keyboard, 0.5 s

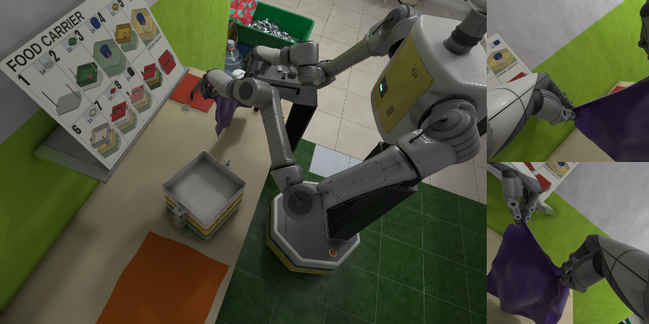R 117 715 875, -40 91 13, -86 -42 29, 0, tips 16 37 134, 27 53 135, 6 52 135, -11 51 132. L -19 704 741, -31 91 28, 68 42 -60, 0, tips 17 -41 136, 25 -54 136, 6 -51 135, -11 -51 131. Base. Camera 1817, 11 83 54, 99 -14 0

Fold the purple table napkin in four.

R> d1 f52 s13 q3 l2 L> d11 f42 s22 k1 q2 l1
